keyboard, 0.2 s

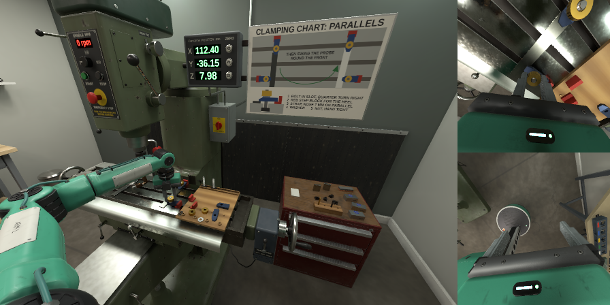R 538 172 -30, 0 100 0, 85 0 -53, 110. L -273 515 630, 0 100 0, 98 0 21, 28. Base. Head 32 24. Camera 552, 0 41 91, 100 0 0

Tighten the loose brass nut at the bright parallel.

L> e21 x28
